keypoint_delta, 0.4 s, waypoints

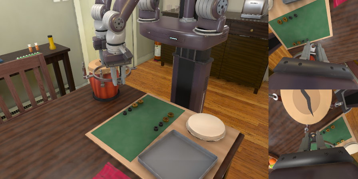R -144 354 860, 0 100 1, 94 0 34, 23. L -70 354 664, 0 100 1, -94 0 -33, 23. Base. Camera 597, -1 51 86, 100 3 0

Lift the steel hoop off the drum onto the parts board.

R520554391522501499477501491 L556557409523499505478499498 B500500500
